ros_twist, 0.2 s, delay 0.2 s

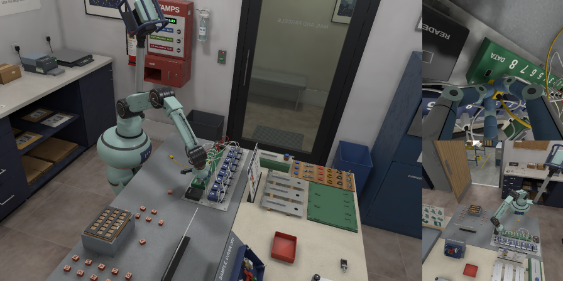R 526 -208 951, 1 46 -89, 0 89 46, 5, tips 0 -6 142, 12 3 145, -13 3 145. Base. Camera 877 -1496 2023, -21 82 -53, 95 29 8

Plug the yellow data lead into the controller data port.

twist: {linear: {x: -0.033, y: -0.006, z: 0.001}, angular: {x: 0.00, y: 0.00, z: 0.00}}
gripper: {position: 0.012}
thumb: {thumb_x: 0.000, thumb_y: 0.000, thumb_z: 0.000}
index: {index_x: 0.000, index_y: 0.000, index_z: 0.000}
middle: {middle_x: 0.000, middle_y: 0.000, middle_z: 0.000}
cmd_vel: {linear: {x: 0.000, y: 0.000}, angular: {z: 0.00}}
